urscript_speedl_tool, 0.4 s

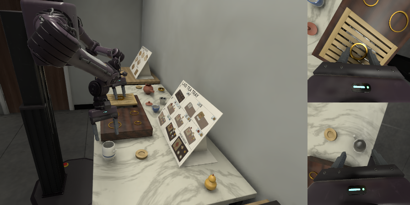R -173 482 661, 18 95 -25, -81 0 -59, 80. L -190 495 1112, 22 95 -22, -70 -1 -72, 54. Base. Camera 596, 3 43 90, 100 -7 0

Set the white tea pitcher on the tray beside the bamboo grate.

speedl(in_tool([0.004, 0.013, 0.080, -0.03, 0.00, 0.08]), a=5) # right
rq_move(70) # right
speedl(in_tool([-0.012, -0.004, 0.032, 0.00, 0.00, 0.00]), a=5) # left
rq_move(153) # left
set_base([0.000, 0.000, 0.000])
